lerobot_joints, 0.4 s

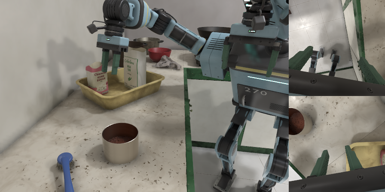R joints 7 128 44 72 115 -85 9, 628 -481 206, 25 -1 -97, 0 -100 1, 40. L joints 164 -1 -79 70 116 -109 78, 495 -56 258, 0 0 -100, 0 -100 0, 110. Torso joints 127. Camera 1136 47 439, -73 -53 -42, -59 81 0
{"right_j1.pos": 6.7, "right_j2.pos": 128.1, "right_j3.pos": 43.7, "right_j4.pos": 71.8, "right_j5.pos": 115.5, "right_j6.pos": -84.8, "right_j7.pos": 9.2, "right_grip.pos": 36, "left_j1.pos": 163.9, "left_j2.pos": -0.7, "left_j3.pos": -79.0, "left_j4.pos": 69.9, "left_j5.pos": 116.2, "left_j6.pos": -108.9, "left_j7.pos": 78.1, "left_grip.pos": 100, "t1.pos": 127.1}

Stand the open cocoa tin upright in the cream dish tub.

{"right_j1.pos": 1.8, "right_j2.pos": 135.6, "right_j3.pos": 47.4, "right_j4.pos": 74.0, "right_j5.pos": 116.6, "right_j6.pos": -74.9, "right_j7.pos": 14.9, "right_grip.pos": 36, "left_j1.pos": 163.8, "left_j2.pos": -0.7, "left_j3.pos": -79.0, "left_j4.pos": 69.9, "left_j5.pos": 116.2, "left_j6.pos": -108.8, "left_j7.pos": 78.0, "left_grip.pos": 100, "t1.pos": 127.1}
